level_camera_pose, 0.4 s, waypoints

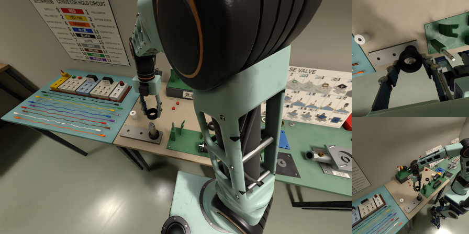R -117 454 368, -3 99 -14, 98 0 -21, 57. Base. Camera 657, 0 80 59, 100 0 0
R471614342497599486598500479057 B500500500

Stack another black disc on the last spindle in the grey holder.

R469616336497599486598500479048
